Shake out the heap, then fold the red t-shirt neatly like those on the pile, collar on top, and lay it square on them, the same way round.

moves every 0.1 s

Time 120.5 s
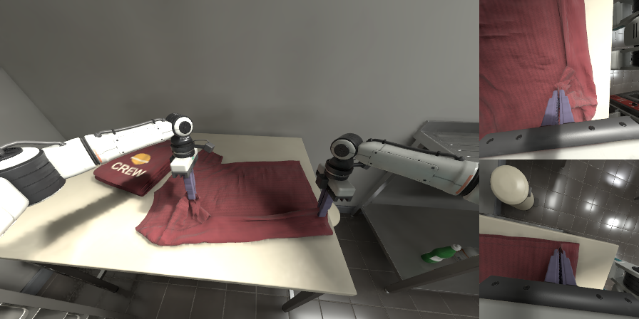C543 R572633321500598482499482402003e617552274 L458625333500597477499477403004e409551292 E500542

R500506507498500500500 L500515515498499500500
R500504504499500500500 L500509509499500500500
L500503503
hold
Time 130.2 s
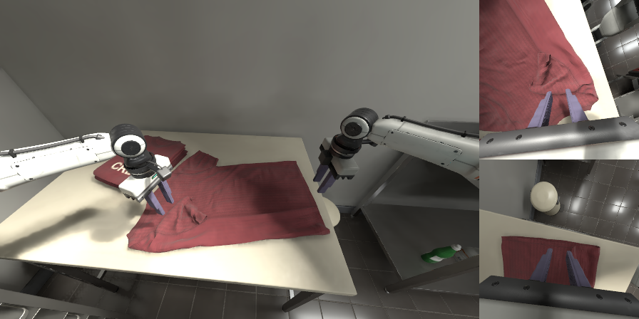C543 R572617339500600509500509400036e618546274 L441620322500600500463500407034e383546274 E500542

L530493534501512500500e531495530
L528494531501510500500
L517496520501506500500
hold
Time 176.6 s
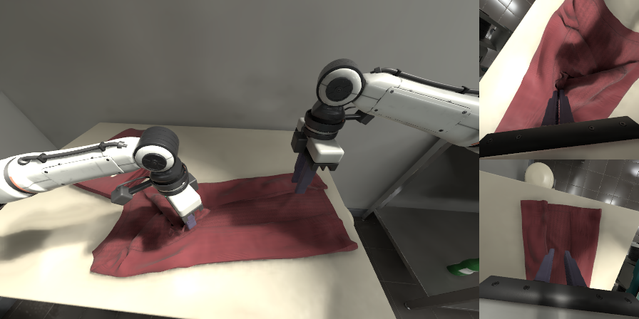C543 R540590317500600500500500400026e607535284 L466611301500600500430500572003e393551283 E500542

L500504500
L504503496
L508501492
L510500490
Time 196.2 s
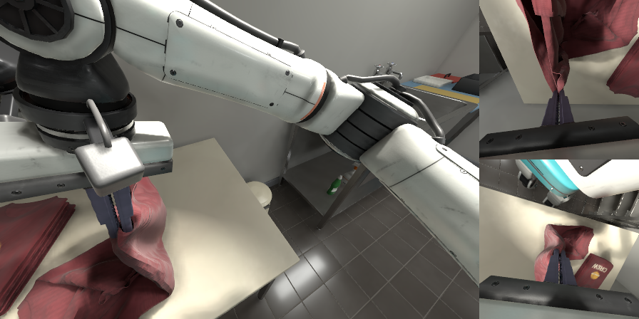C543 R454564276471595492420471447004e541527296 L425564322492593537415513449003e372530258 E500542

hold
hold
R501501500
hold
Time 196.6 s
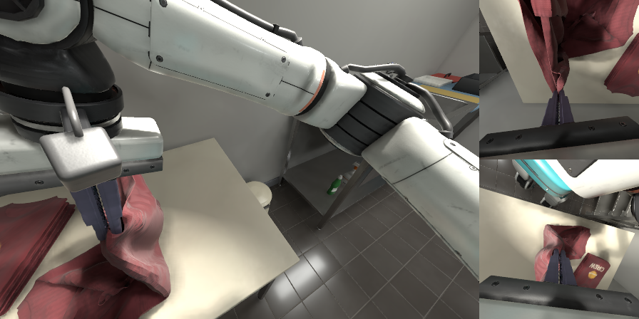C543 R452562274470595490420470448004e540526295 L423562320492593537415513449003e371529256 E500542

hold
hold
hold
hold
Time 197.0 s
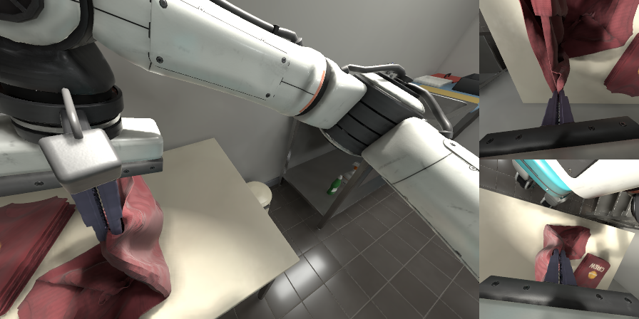C543 R452562274470595491420470448004e540526295 L423562320492593537415513449003e371529257 E500542

hold
hold
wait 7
R500499501 L501500501 B500500501
B500500502
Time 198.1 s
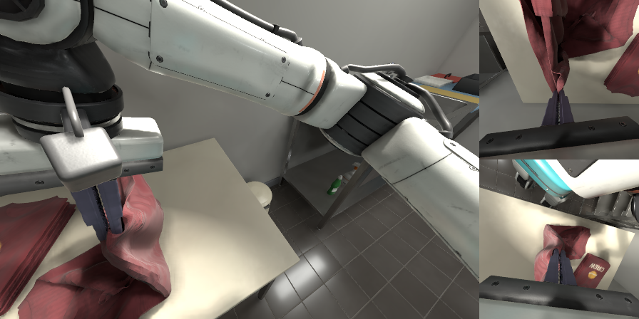C543 R452562275470595491420470448004e540526295 L423562321492593537415513449003e372529257 E500542

R501500500 L501500501500501500500 B500500503
R501500500500501500500 L501500501 B500500504
R502500501 L502500501 B500500506
R502500502 L504500502500501500500 B500500507
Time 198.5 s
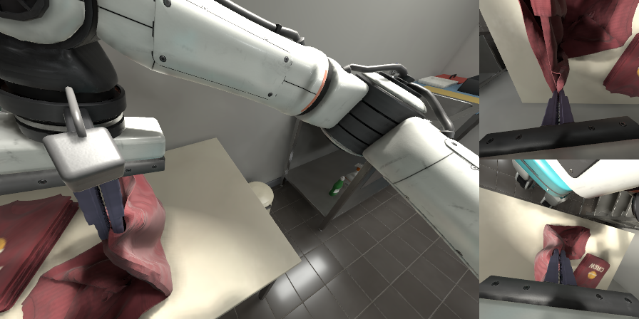C543 R453562275470595491420470449004e541526296 L424562321492593537414513450003e372529258 E500542

R502500502500501500500 L505500503 B500500508
R503500502 L505500504500501500500 B500500509
R504500502500502500500 L506500504500502500500 B500500510
R504500503 L507500505 B500500512
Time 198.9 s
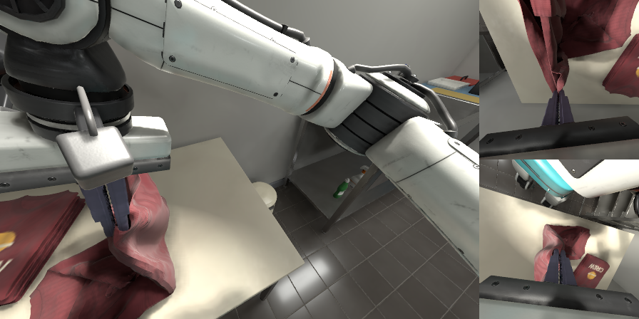C543 R454562276470595492419470450004e542526296 L426562323493593537413512452003e373529259 E500542

R505500503500502500500 L508500505500502499500 B500500513
R506500503500502500500 L509500506500502499500 B500500514
R506500504500502500500 L510500506501503500500 B500500515
R506500504500503500500 L511500507501503500500 B500500516
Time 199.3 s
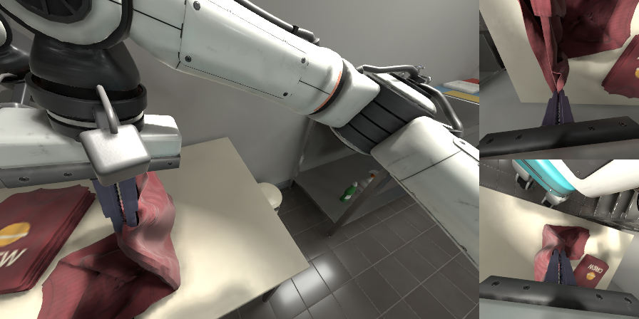C543 R456562277470595493417470453004e545526297 L430562325494593537412513454003e375528263 E500542

R507499504500503500500 L512500507500503500500 B500500516
R508499505500503500500 L513500507500503500500 B500500517
R508500505499503500500 L514500508500503500500 B500500519
R508500504499503500500 L514500508500504500500 B500500520
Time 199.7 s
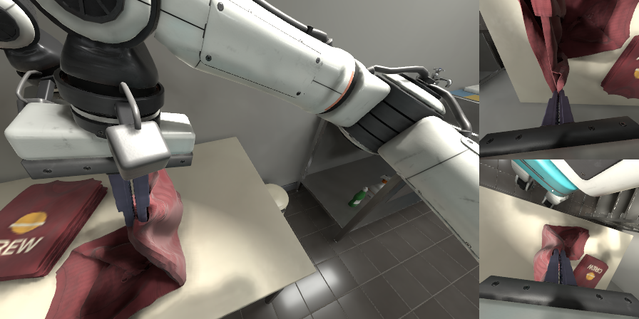C543 R460562280469595494415470458004e549526297 L436562329496593537410513459003e379528268 E500542

R509500505500504500500 L515500508500504500500 B500500520
R509500505500504500500 L516500508500504500500 B500500521
R510500505500504500500 L517500509500504500500 B500500521
R511500505500504500500 L518500509501504500500 B500500522
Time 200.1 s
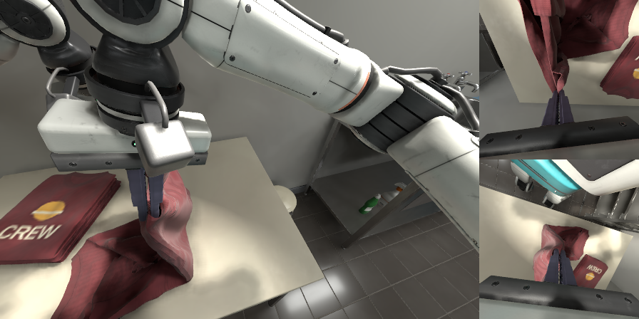C543 R464562282469595496412470463004e553527298 L443562333499593537407513465003e383527273 E500542

R511500506500504500500 L519500508501504500500 B500500523
R511500505500504500500 L519499508500504500500 B500500523
R511500505500504500500 L519499508500505500500 B500500523
R512500505500504500500 L520500508500505500500 B500500524
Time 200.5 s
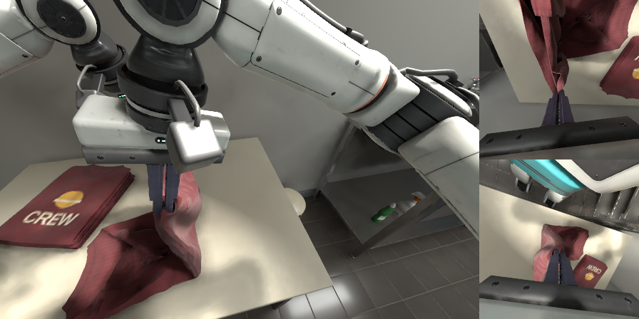C543 R468562284469595498410470468004e557527298 L451562336501593537405513471003e388526278 E500542

R512500505499505500500 L521500507500505499500e513495510 B500500524
R513500504499505499500 L521500507500504499500 B500500524
R513500504500505499500 L521499507501505500500 B500500525
R513499504500505500500 L522500507501505500500 B500500525
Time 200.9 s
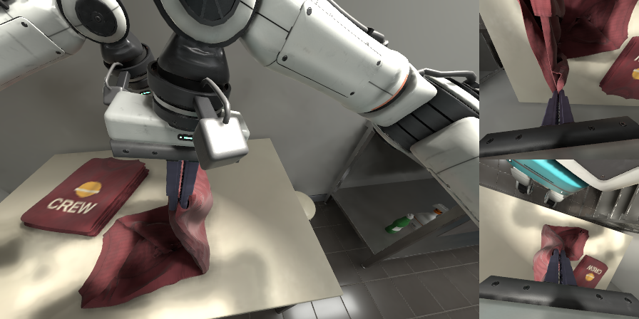C543 R475562286469595501408470476004e563527298 L461562339504593538403513479003e395525284 E500542

R513499504500504500500 L522500507500505500500 B500500524
R513500504500504500500 L523500506500505500500 B500500524
R513500504500505500500 L523500506500505500500 B500500525
R513500503500505500500 L522500505500505500500 B500500525
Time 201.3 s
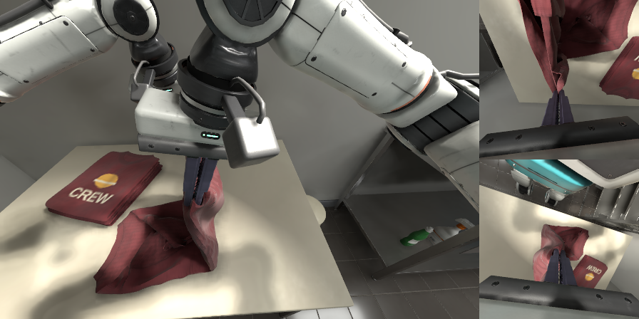C543 R480562288469595503406470483004e569528298 L471562342507593537402513486003e402524288 E500542

R513500503500505500500 L522500504500505499500 B500500524
R514500503500505500500 L523500504501505499500 B500500523
R514500502500505500500 L523500504501505500500 B500500523
R513500502500505500500 L522500504500504500500 B500500523
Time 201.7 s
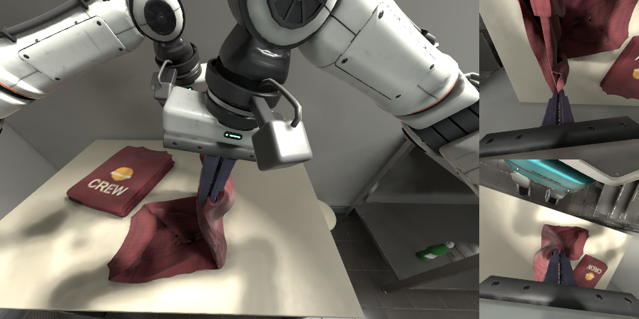C543 R486562289469595505405470489004e574528298 L480562343509593537401513492003e408524291 E500542

R513500502500504500500 L521500503500504500500 B500500523
R513500502499504500500 L521500502500505500500e515495505 B500500522
R513500501499504500500 L521500502500505500500 B500500521
R512500501500504500500 L521499502501504500500 B500500520
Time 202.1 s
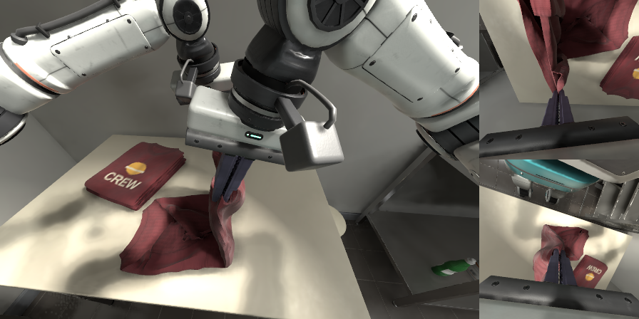C543 R492562290470595507405470496004e580529296 L490562345512593535401513500003e416523294 E500542

R512500501500504500500 L520500501501504500500 B500500520
R511499501500504500500 L519500501500504499500 B500500519
R511499501500504500500 L518500501500504499500 B500500518
R511500501500504500500 L518500500500504500500 B500500517
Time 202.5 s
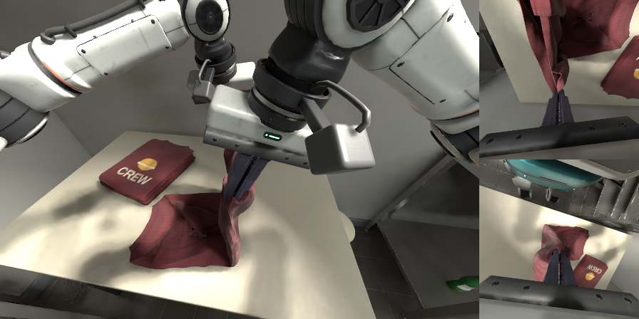C543 R497562290470595509405470501004e584529295 L498562345514593535401513505003e422523295 E500542

R510500500500504500500 L518499500500504500500 B500500516
R509500500500503500500 L517499500500503500500 B500500515
R509500500500503500500 L515500500500503500500 B500500515
R509500500500503500500 L514500500501503500500 B500500514
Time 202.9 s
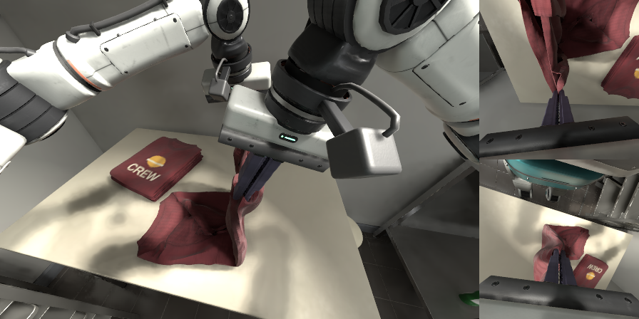C543 R501562290471595511405470507004e589529293 L506562345516593534401513511003e428522297 E500542

R508500500500503500500 L514500499501503500500 B500500512
R508500499500503500500 L513500499500503500500 B500500511
R507500499499502500500 L512500499500503500500 B500500510
R506500500499502500500 L511500499 B500500509
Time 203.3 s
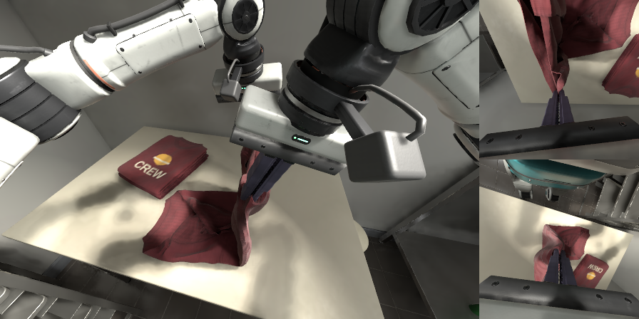C543 R505562290471595511405470511004e591530292 L512562344517593533402513515003e432522297 E500542

R506500500500502500500 L509500500500502500500 B500500507
R505500499 L508499499 B500500506
R504500499500501500500 L507499499500501499500 B500500505
R504500500500502500500 L506500500500501499500 B500500504
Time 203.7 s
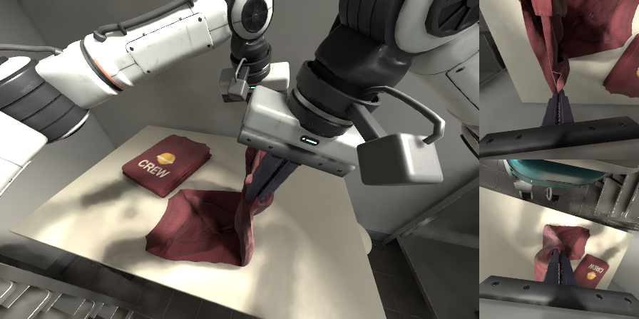C543 R506562290471595512405470513004e593530292 L515562344518593533402513517003e435522298 E500542

R503500500 L505501500500501500500 B500500503
R502499500500501500500 L504500499500501500500
R502500500 L503500499500501500500
R502500500 L503500500
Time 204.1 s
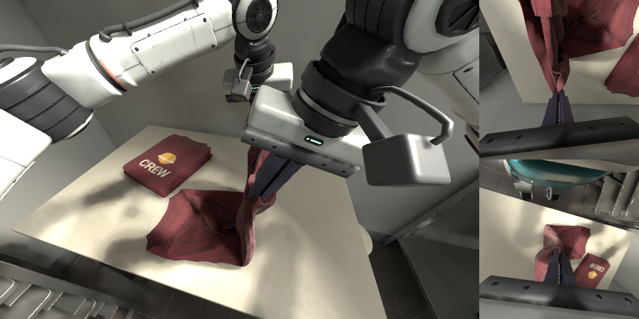C543 R508562290472595513406470515004e594530291 L517562344519593532403513519003e436522298 E500542

hold
hold
hold
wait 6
R488508501500500501500 L488508500499500500500
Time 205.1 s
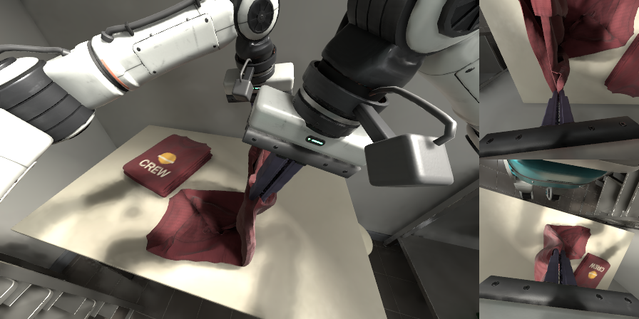C543 R508562290472595513406470515004e594530291 L517562344519593532403513519003e437522298 E500542

R476517502500500502500 L477517501498500501500
R470520502500500502500 L471520502498500501500
R471519502500500503500 L472519501498500501500
R472519501500500503500 L473519500497500502500
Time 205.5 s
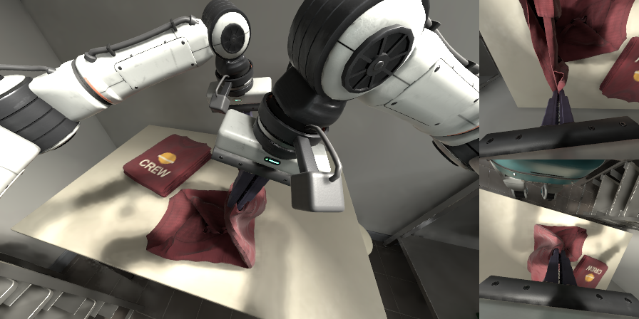C543 R498569291470595513406468515004e586533295 L507569344518594530403513519003e427528297 E500542

R473519502500500503500 L473519500497500502500
R474518502500499503500 L474519501497500501500
R475518501500499503500 L476519501
R477518501 L478518501498500501500e482506495
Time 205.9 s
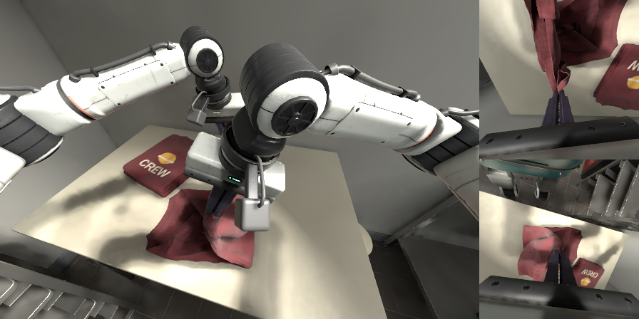C543 R485578292466593512408464514004e578538297 L495578345516595527402512518003e418533296 E500542

R477517501500500502500 L478518501498500502500
R477517502500500503500 L477517501498500501500
R477518501 L477518502498500501500
R477517501501500502500 L477518502498500501500
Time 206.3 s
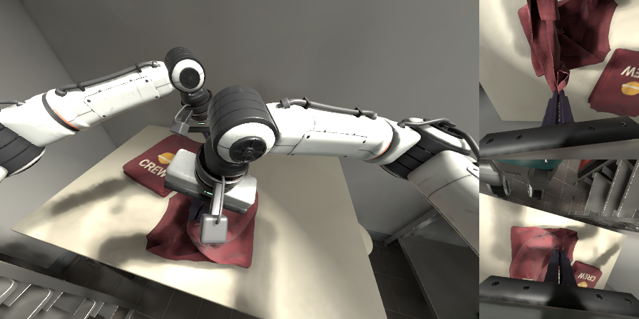C543 R475586292464592512409462514004e571543299 L484586346515596524402511518003e410536294 E500542

R477517501501500503500 L477518501498500501500
R477519502500500503500 L477518501498500501500
R477520502500500502500 L477520501498500501500
R477520501500500502500 L477521502498500501500
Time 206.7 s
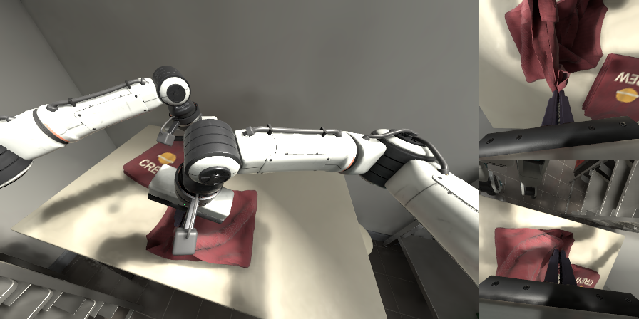C543 R464594293461591513410459514004e563548299 L474594346513597521402510518003e404541290 E500542

R477520501500500503500 L477521501498500501500
R477520501e484510498 L477520501498500501500
R477520501500500502500e484508498 L477520501498500501500
R477520502500500503500 L477520502498500501500
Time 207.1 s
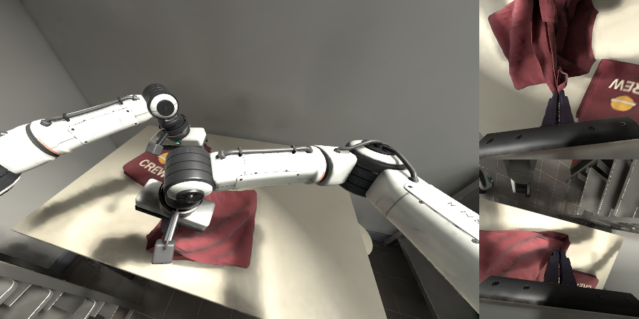C543 R454604294458590513411457514004e556553298 L464604347512598518402509518003e398545287 E500542

R477520502 L478521501498500501500
R479520501501500502500 L480520501
R480520501501499502500 L481521501499500501500
R481521501500499502500 L481521501498500501500
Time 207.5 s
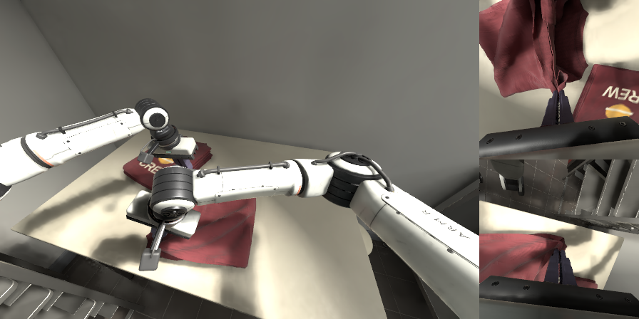C543 R446612294456589513412455514004e549558296 L456612347511598516402509517003e394549284 E500542

R482520501500500502500 L481521501498500501500e494503495
R482520501500500502500 L481520502
R481521501500500502500 L481520501499499501500
R483524501500500502500 L484524500
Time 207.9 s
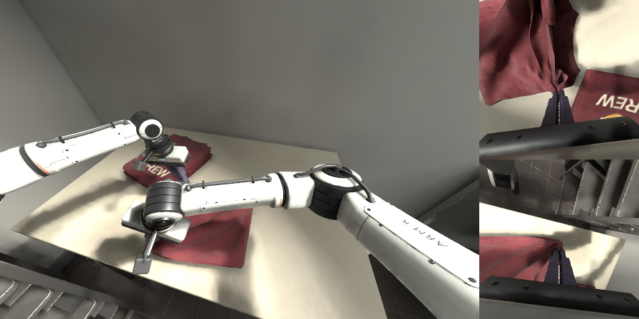C543 R437622295454588512413452513004e543564294 L447622348510599513402508517003e392551282 E500542

R485526501500500502500 L485527501499500501500
R486528501e489511492 L485529501
R487526501500500502500 L487526501499500500500
R492516500 L492516500
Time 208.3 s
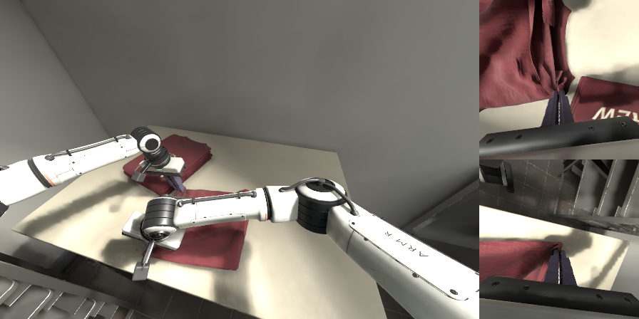C543 R431633295452587512414451513004e537569290 L441633348509599511402507517003e391556280 E500542

R497505500
hold
L500500500500500501500
R500500500
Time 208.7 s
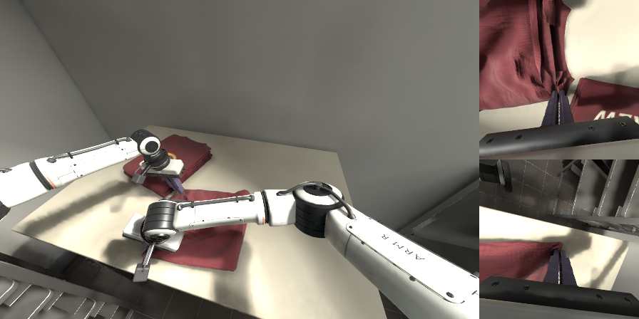C543 R429635295451587512414450513004e537570289 L440635348509599511402507517003e391556280 E500542

hold
hold
hold
hold
hold
hold
R500500500
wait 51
R500500500500500500516 L500500500500500500514
L501500500
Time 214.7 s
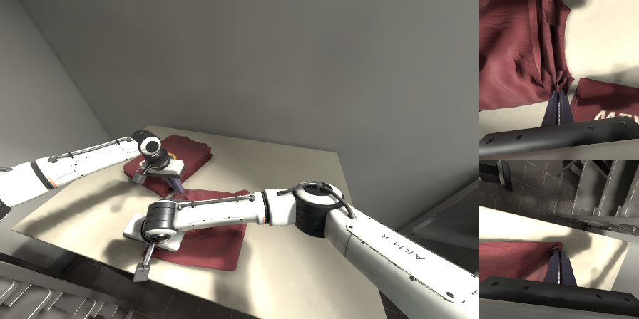C543 R430635295451587512414450513004e537570289 L440635348509599511402507517003e391556280 E500542

L502500500
hold
R499499500 L500498500
R495491501502500504500 L498489501
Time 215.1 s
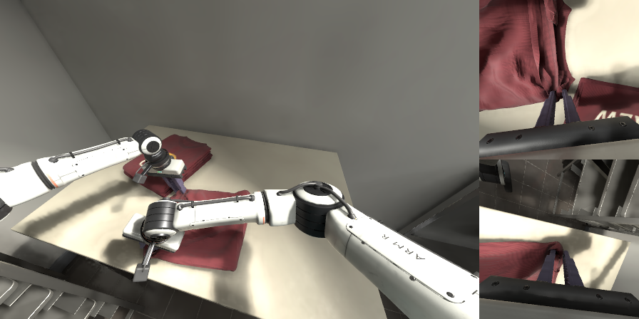C543 R429635295451587512414450513020e537570289 L440635348509599511402507517017e392556280 E500542

R493480501503500508506 L497478501500500500508
R500468500502500507500 L504468499
R509462499e513484511 L510464498
R508474499 L508476499
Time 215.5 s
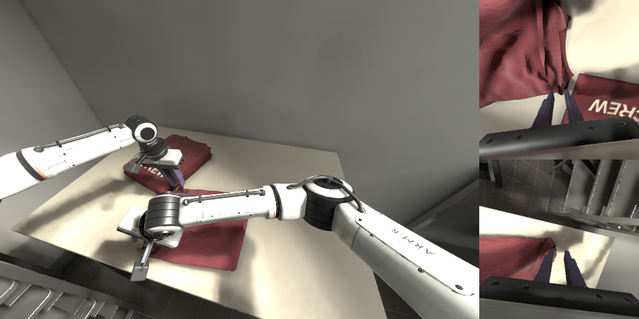C543 R430623295444582515419443512026e542567292 L442622348508599511402507517025e390551280 E500542

R503491500 L503492500
L500500500
hold
R502500500500501499505 L503499500501500500505
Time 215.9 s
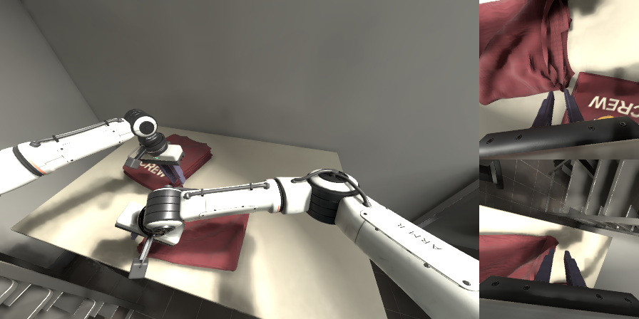C543 R430620295444582515419443512026e543565293 L442620348508599511402507517025e391551281 E500542

R517498499501501497500 L516498499503500502500e505495505
R533496497502502495510 L530497497506501505510
R541496497502502494500 L538495497508501506500
R541496497502502494505 L539495497508500506505
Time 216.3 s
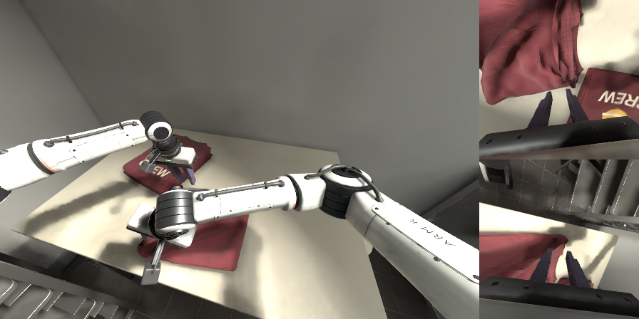C543 R442619294450585518416448512036e550563295 L453619347503598519402500518035e395549284 E500542

R540496497502502493500e523488506 L537496497508500506500
R541496498502503493505e522487505 L538496498508501506504
R542495498502503493500e523488504 L538495497508501506500
R542496497502502493504 L538495497508500506505
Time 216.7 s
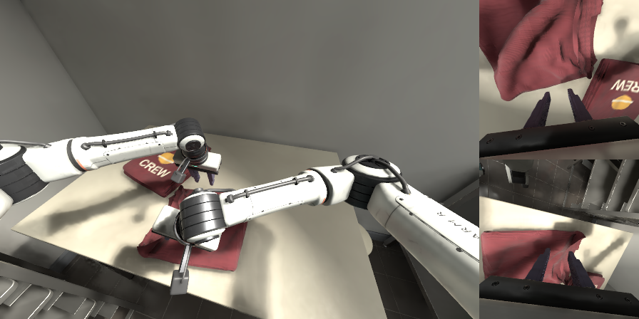C543 R460617293459588523412455514046e561559297 L470617346494595531402488517044e407549292 E500542

R541496497502502493500 L538495497508500505500
R540497497503502493504 L538496497508501505504
R540504496504502494500 L539504495507501505500
R539513495504502495503e523499497 L540513493507501504503e541506508
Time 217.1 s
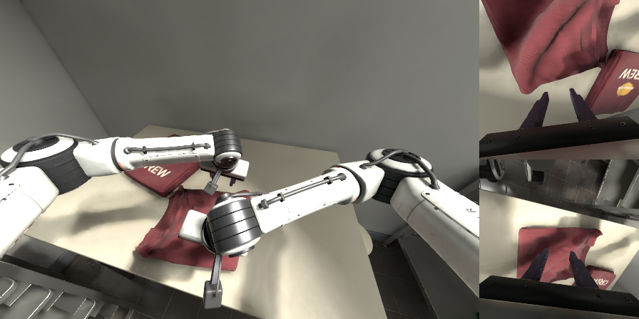C543 R478616292468590528408463515054e571556297 L487616344486590542404478516053e424550297 E500542

R539517495504502496500e524502495 L540517492507502503500
R538517495504502496503e525503494 L540517492506502503503
R538518494504502496500 L539517492506502503500
R536516495504502496500 L537516493506502503500
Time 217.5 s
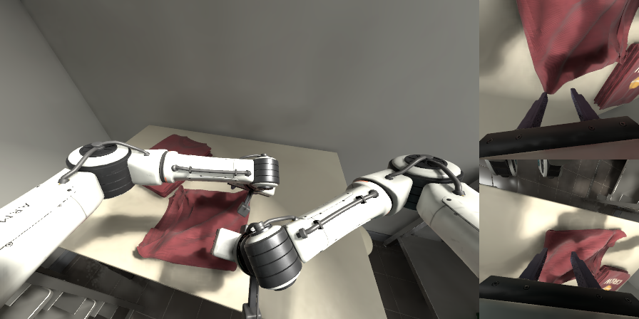C543 R493623290473590534407466515060e582558294 L503623341483585549405472516059e443554298 E500542

R523510496502501497500 L523510495504501502500
hold
hold
hold
